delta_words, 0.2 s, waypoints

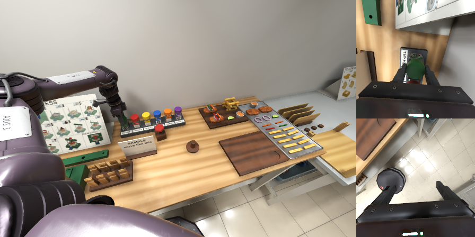R 581 350 33, 0 100 0, 94 0 -34, 110. L -338 514 512, 0 100 0, -29 0 96, 46. Base. Head 20 44. Camera 619, 0 70 71, 100 0 0

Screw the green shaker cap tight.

R right 0 L left 1 down 1 away 1 cw 2 open 16 B500500500
